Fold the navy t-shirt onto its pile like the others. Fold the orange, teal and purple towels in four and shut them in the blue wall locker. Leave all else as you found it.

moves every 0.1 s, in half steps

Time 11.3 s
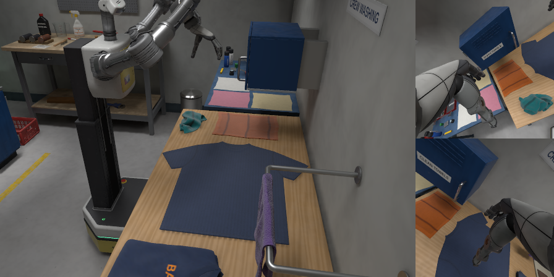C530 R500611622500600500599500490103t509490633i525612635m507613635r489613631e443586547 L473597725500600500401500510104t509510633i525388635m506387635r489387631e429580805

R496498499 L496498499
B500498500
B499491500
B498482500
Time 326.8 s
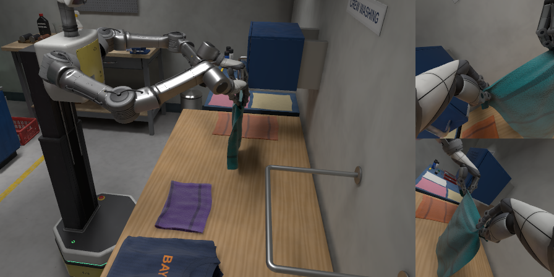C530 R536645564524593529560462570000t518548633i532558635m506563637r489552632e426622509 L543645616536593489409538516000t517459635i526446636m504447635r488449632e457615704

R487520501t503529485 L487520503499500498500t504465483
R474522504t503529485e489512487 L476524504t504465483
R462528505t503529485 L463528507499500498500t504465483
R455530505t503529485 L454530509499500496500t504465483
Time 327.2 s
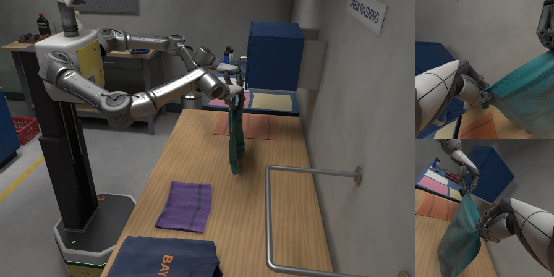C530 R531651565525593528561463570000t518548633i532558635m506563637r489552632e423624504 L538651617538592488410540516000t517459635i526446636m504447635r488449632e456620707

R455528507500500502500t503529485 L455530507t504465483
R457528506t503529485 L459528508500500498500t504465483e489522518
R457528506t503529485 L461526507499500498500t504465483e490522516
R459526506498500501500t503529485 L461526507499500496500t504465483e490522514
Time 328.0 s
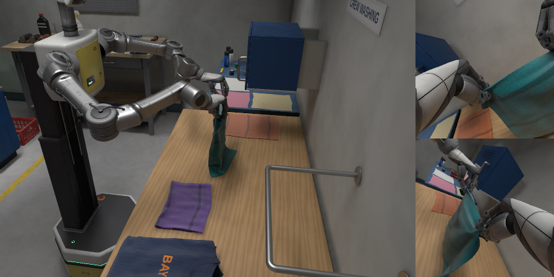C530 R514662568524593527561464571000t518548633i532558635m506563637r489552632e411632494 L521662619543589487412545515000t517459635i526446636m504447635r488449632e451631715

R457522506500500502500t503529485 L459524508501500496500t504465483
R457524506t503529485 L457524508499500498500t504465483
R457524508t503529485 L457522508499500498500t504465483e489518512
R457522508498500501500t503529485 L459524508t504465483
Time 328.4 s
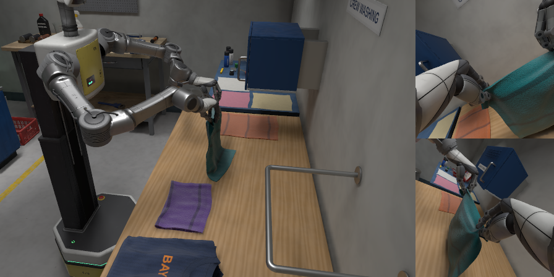C530 R505668569523594526561465571000t518548633i532558635m506563637r489552632e406635491 L512668620545588487413547515000t517459635i526446636m504447635r488449632e448636718

R457524506t503529485 L459524508499500496500t504465483
R462520505t503529485 L463522507t504465483
R477512502t503529485 L479510503t504465483
Rt503529485 L493502502t504465483
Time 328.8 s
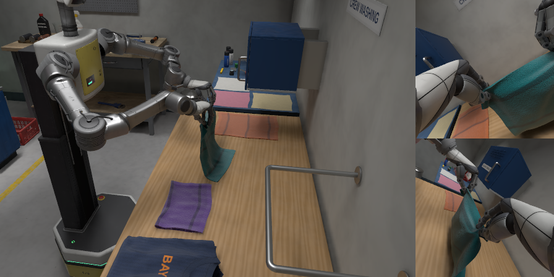C530 R499671570523594526561466571000t518548633i532558635m506563637r489552632e401638488 L506671621547587486414549515000t517459635i526446636m504447635r488449632e446640720

Rt503529485 Lt504465483
R498498501t503529485 Lt504465483
Rt503529485 Lt504465483
Rt503529485 Lt504465483
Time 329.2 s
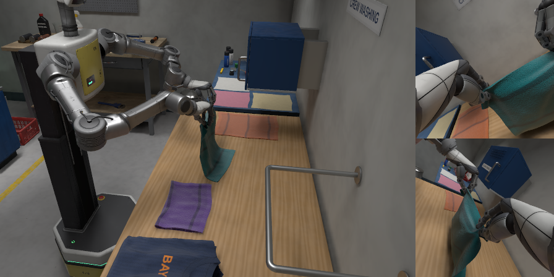C530 R499671570523594526561466571000t518548633i532558635m506563637r489552632e401638488 L507672621547587486414548515000t517459635i526446636m504447635r488449632e445640720

R494500500t503529485 L494498500t504465483
R481510501t503529485 L481510503500500498500t504465483
R468520504t503529485 L467520506499500496500t504465483e490518506
R459524506t503529485e482512491 L461524507t504465483
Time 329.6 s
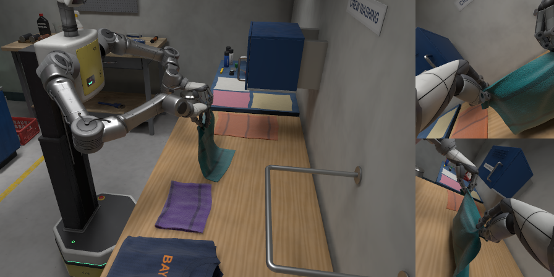C530 R495675570523594526562466571000t518548633i532558635m506563637r489552632e399640487 L502674622548586486415550515000t517459635i526446636m504447635r488449632e444642720

R459526506498500501500t503529485e480512491 L459526508499500496500t504465483
R461528507t503529485 L461528507499500496500t504465483
R461530507t503529485 L463530507499500496500t504465483
R462528505t503529485 L463530507499500496500t504465483
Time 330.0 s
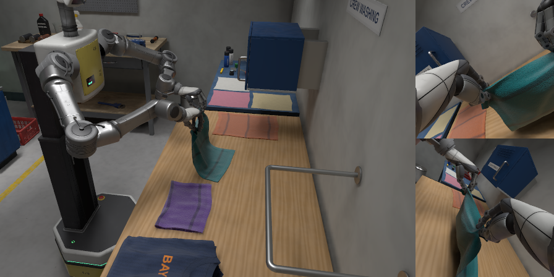C530 R487681572522594525562467572000t518548633i532558635m506563637r489552632e393644485 L494681623551585486416553514000t517459635i526446636m504447635r488449632e441648722

R464528505500500502500t503529485 L461528507499500496500t504465483
R464528505t503529485 L461528507500500494500t504465483e484524506
R463530507498500501500t503529485 L463530507t504465483
R464530505t503529485 L463532507499502496500t504465483
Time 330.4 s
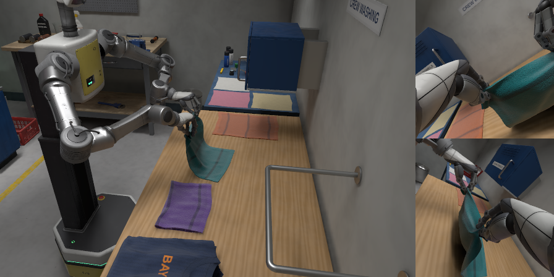C530 R480687573521595524562468572000t518548633i532558635m506563637r489552632e388649485 L487687624554583485418556514000t517459635i526446636m504447635r488449632e437654723

R464530505t503529485 L463530507499502496500t504465483
R464530505498502501500t503529485 L463530507499500496500t504465483
R464530505t503529485 L464532505499500496500t504466483e481524501
R464532505500500502500t503529485 L464532505500500494500t504466483e483522502
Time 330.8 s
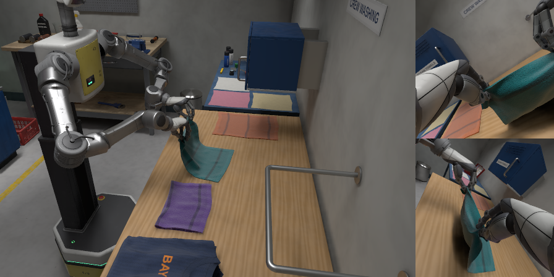C530 R472694574521595523563469572000t518548633i532558635m506563637r489552632e382654485 L479694625557581485420559514000t517459634i526446636m504447635r488449632e432660724

R464532505500500502500t503529485 L465532508t504466483
R464532505498500501500t503529485 L465532508499500496500t504466484
R465530508498500501500t503529485 L465532508499500496500t504466484
R465530508t503529485 L465532508499500496500t504466484
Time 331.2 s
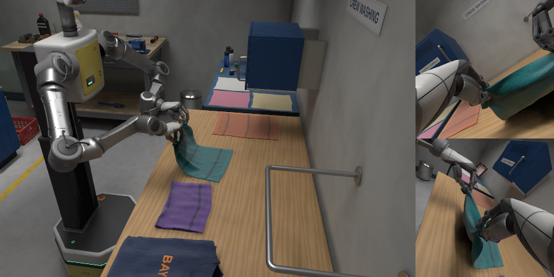C530 R465701575520595522563470572000t518548633i532558635m506563637r489552632e377659485 L472701626560579484422562514000t517459634i526446636m504447635r488449632e427666725

R464532505t503529485 L463532507499500496500t504466483e481520501
R464532505498500501500t503529485 L463532507500500494500t504466483e482518499
R464532505t503529485 L466532506500500494500t504466483
R464532505t503529485 L466532506499500496500t504466484
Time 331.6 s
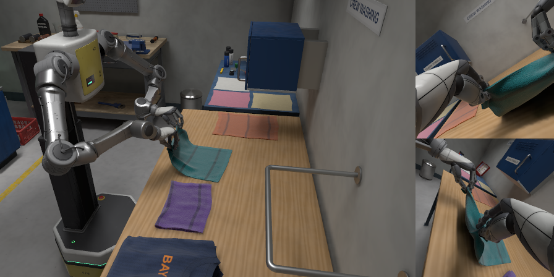C530 R458708576519596521563471572000t518548633i532558635m506563637r489552632e370664486 L465708627563576484425565513000t517458634i526446636m504447635r488449632e422671725

R464532505500500502500t503529485 L465532508499500496500t504466484
R466532506t503529485 L465532508499500496500t504466484
R467532506498500501500t503529485 L467534506499500496500t504466484e482518498
R470534505t503529485 L469536507499500496500t504466484e484516496
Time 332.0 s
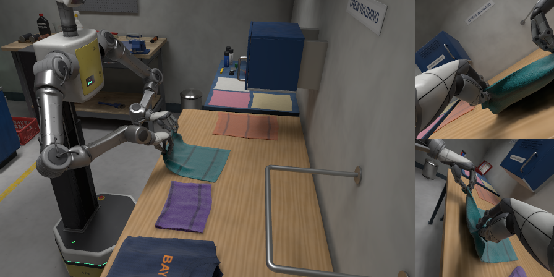C530 R451715577518596521563472573000t518548633i532558635m506562637r489552632e364668487 L458715628566574483427568513000t517458634i526446636m504447635r488449632e417676725

R472536503t503529485 L472536505499500496500t504466484
R474538504t503529485 L474538506499500496500t504466484
R474540504498500501500t503529485 L476540506t504466484
R476540504t503529485 L478540507500500498500t504466484
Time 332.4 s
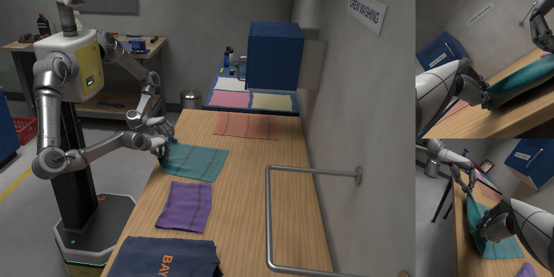C530 R446724578518596520563473573000t518548633i532558635m506563637r489552632e358672489 L452724629567572483429570512000t517458634i526446636m504447635r488449632e412680724

R479540503t503529485 L480540505t504466484e487514493
R481538501t503529485 L483538504499500498500t504466484e492512492
R485534502t503529485 L487534503t504466484
R489522501t503529485 L491524504t504466484
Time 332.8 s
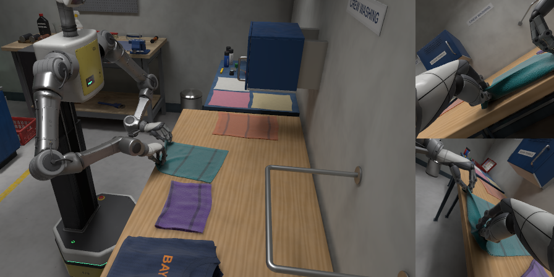C530 R442731578518596520563473573000t518548633i532558635m506562637r489552632e354676492 L449732629569571483430571512000t517458634i526446636m504447635r488449632e409683722

R494514500t503529485 L493514504t504466484
Rt503529485 Lt504466484
Rt503529485 Lt504466484
Rt503529485 Lt504466484
Rt503529485 Lt504466484
Rt503528486i490484493m499485493 Lt504467484i494521490m501510495
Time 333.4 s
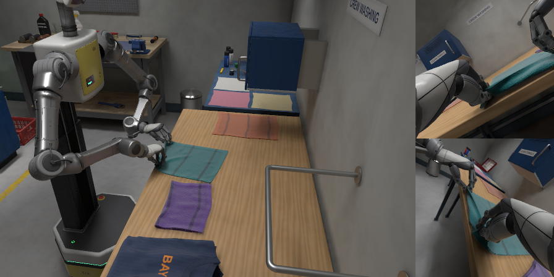C530 R442733578518596520563473573000t518548633i532558635m506562637r489552632e353677492 L448733630568571482430571512000t517458634i526446636m504447635r488449632e408684722

R498498500t501516492i491491495m500492495r500507501 Lt502479490i497510495m502502497r500493501
R498496500t498494499i494505499m500504497r500514501 L500496502t499500498i499492500m502488500r500483501
Rt496480501i497513500m501512499r500519501 L500494502t498514500i500483501m502482501r500480500
R500496500t496476502i498513499m500512499r500512499 L498494501t497517500i499482500m501484500r500487499
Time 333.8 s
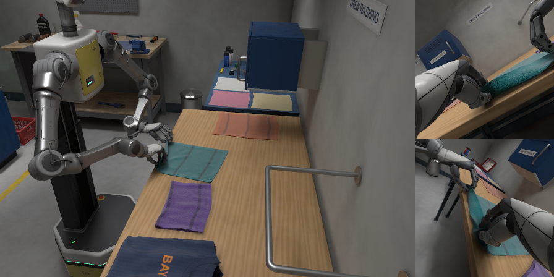C530 R442732578518596520563474573016t516537633i526568635m506570635r489568633e353677492 L448732630568571483430571512014t516464634i525434636m506433635r488431632e408684722

R500494500t497481501i498512500m500509500r500508499 L494494500t497515501i499485499m500487500r500491499
Rt499493501i499504500m500503500r500506499 Lt499506500i500494499m500494500
R498494501t500499500 L494496500
Rt500502500m500499500 L493496502t500499500i500501500
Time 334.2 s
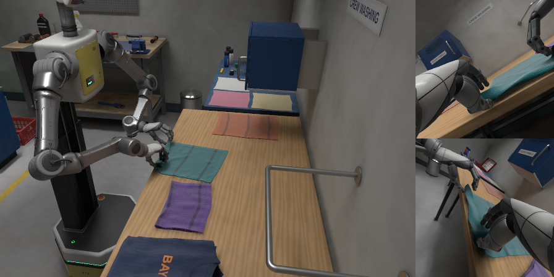C530 R442731578518596520563474573033t514525634i525575635m506576635r488575631e353676492 L447731630568571483430570512033t515474634i525425635m506425635r488425631e408684722

R498496501 L493496502
R500496500 L494496500
R500496500 L494496500
hold
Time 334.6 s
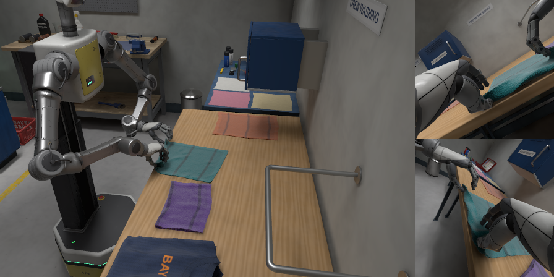C530 R442731578518596520563474573032t515527634i525575635m506575635r488575631e354676492 L446731630568571483430570512032t515473634i525425635m506425635r488425631e407684722

R498498501
L498500501
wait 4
L498498500
hold
hold
R498498500
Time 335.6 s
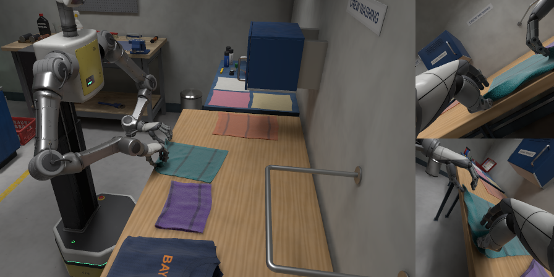C530 R442731578518596520563474573032t515527634i525575635m506575635r488575631e354676492 L446731630568571483430570512032t515473634i525425635m506425635r488425631e407684722

R498490500 L491492502
R496480499 L483486504
R493462496 L472474505
R489450495500502502500 L467464508e499494512
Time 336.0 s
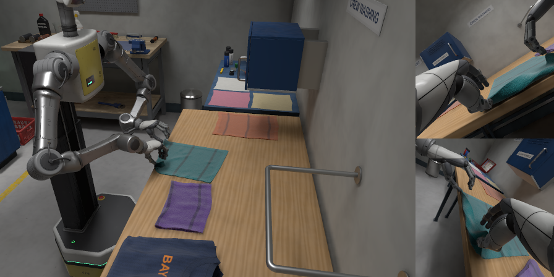C530 R441725577518596520563474573032t515527634i525575635m506575635r488575631e353674490 L442727630568571483430570512032t515473634i525425635m506425635r488425631e406684724

R493450496500514502500 L479456509503502505500
R499454498500526502500 L498454508505502514500
R504458499498532501500 L511456507506502518500
R506462500498534501500 L516456508506502518500
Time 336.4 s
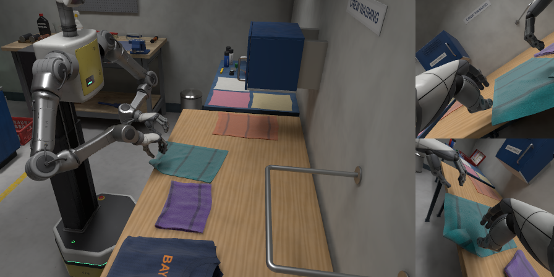C530 R441716576519597515576475560032t515527634i525575635m506575635r488575631e349678493 L442718632560578484423562516032t515473634i525425635m506425635r488425631e408680728

R511468499497536503500 L520458509508502518500e529466516
R513470499497536503500 L523460508508502518500e534464513
R515472498498536501500 L525462506506502518500e532464512
R515474498498538501500 L528464505506502518500e532466510
